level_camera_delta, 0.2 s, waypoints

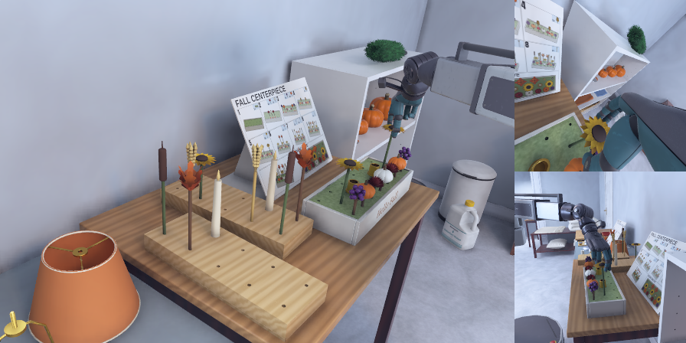R 432 382 1180, 0 100 1, 19 -1 98, 58, tips 15 9 122, 24 82 123, 6 83 122, -8 30 73, -18 31 66. Base. Camera 579, 4 42 90, 100 -9 0

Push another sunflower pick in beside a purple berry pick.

R498517502500500500497t500501500i500497500m500500500r500500499l501500501 B500500500
